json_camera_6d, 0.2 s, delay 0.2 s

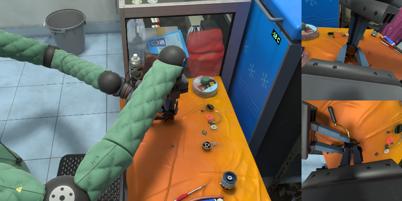R 66 21 1032, 0 70 71, 95 -23 23, 10. L 38 22 1049, 91 42 -6, -35 67 -65, 30. Camera 1336, 0 -70 -72
{"right": {"position": [0.066, 0.021, 1.032], "rotation": [-0.324, -0.674, 0.664, 0.946, -0.233, 0.225], "gripper": 0.010}, "left": {"position": [0.038, 0.022, 1.049], "rotation": [0.234, -0.611, -0.756, -0.352, 0.672, -0.652], "gripper": 0.030}}

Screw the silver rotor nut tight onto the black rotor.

{"right": {"position": [0.067, 0.021, 1.033], "rotation": [0.561, -0.593, 0.578, 0.828, 0.401, -0.393], "gripper": 0.007}, "left": {"position": [0.038, 0.023, 1.049], "rotation": [0.235, -0.609, -0.758, -0.354, 0.673, -0.650], "gripper": 0.021}}
